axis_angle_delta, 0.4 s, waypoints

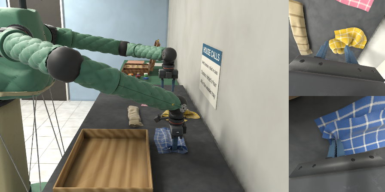R 865 -393 864, 1 6 -100, -1 100 6, 4. L 862 55 1014, 0 0 -100, 100 1 0, 51. Base. Camera 720 -1458 1431, 0 96 -29, 100 0 2

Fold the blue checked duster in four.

right position: 0.0 0.0 0.6; rotation: -0.87 -0.34 -0.35 0.4; gripper: 0.6
left rotation: -1.00 -0.03 0.01 0.5; gripper: 5.1
base: 0.0 0.0 0.0
